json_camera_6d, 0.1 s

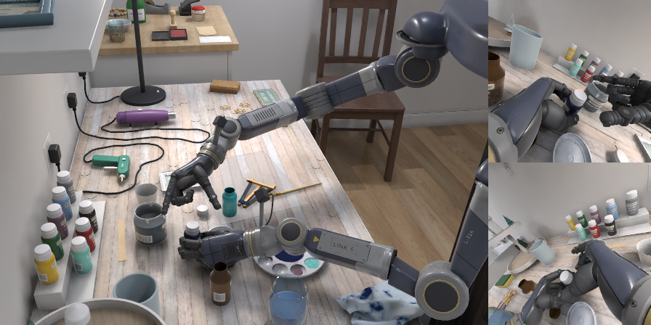R -120 100 1089, 17 83 -53, -98 9 -18, 72, tips 15 -12 123, 16 106 124, 6 44 77, -10 40 66, -22 39 59. L -118 176 1104, -67 1 74, 71 -28 64, 28, tips 15 -26 124, 24 -67 125, 6 -69 125, -10 -43 56, -22 -42 51. Camera 768, 2 -85 -53
{"right": {"position": [-0.120, 0.100, 1.089], "rotation": [0.100, -0.552, -0.828, -0.981, 0.087, -0.176], "gripper": 0.072, "thumb": [0.015, -0.012, 0.123], "index": [0.016, 0.106, 0.124], "middle": [0.006, 0.044, 0.077], "ring": [-0.010, 0.040, 0.066], "little": [-0.022, 0.039, 0.059]}, "left": {"position": [-0.118, 0.176, 1.104], "rotation": [-0.216, -0.959, -0.183, 0.711, -0.283, 0.643], "gripper": 0.028, "thumb": [0.015, -0.026, 0.124], "index": [0.024, -0.067, 0.125], "middle": [0.006, -0.069, 0.125], "ring": [-0.010, -0.043, 0.056], "little": [-0.022, -0.042, 0.051]}}

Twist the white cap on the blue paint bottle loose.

{"right": {"position": [-0.120, 0.101, 1.089], "rotation": [0.099, -0.552, -0.828, -0.981, 0.087, -0.176], "gripper": 0.070, "thumb": [0.015, -0.011, 0.123], "index": [0.015, 0.105, 0.124], "middle": [0.006, 0.044, 0.074], "ring": [-0.010, 0.040, 0.066], "little": [-0.021, 0.039, 0.059]}, "left": {"position": [-0.118, 0.176, 1.105], "rotation": [-0.216, -0.959, -0.185, 0.711, -0.284, 0.643], "gripper": 0.013, "thumb": [0.018, -0.060, 0.111], "index": [0.021, -0.048, 0.119], "middle": [0.005, -0.053, 0.119], "ring": [-0.010, -0.042, 0.056], "little": [-0.022, -0.041, 0.051]}}
